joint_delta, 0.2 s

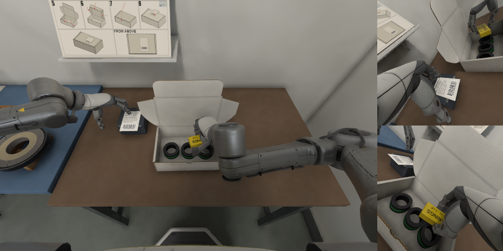R joints 47 42 -80 137 7 -89 84, 486 -47 111, 13 3 -99, 95 28 13, 34, tips 14 25 134, 25 75 135, 6 75 135, -12 76 131. L joints 37 81 -55 126 65 -35 15, 561 296 141, 6 -6 -100, -70 70 -9, 97, tips 9 6 134, 25 -108 136, 7 -108 136, -11 -108 132. Torso joints 752. Base. Head 0 52. Camera 131 3 644, 62 0 -79, 0 -100 0

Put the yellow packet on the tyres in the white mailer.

R471459469444442490534485t502529491i498483496m500491497r501495499 L499499500500498501501499t500500500i500500500m500500500r500500500 T501 B500500500 E500500
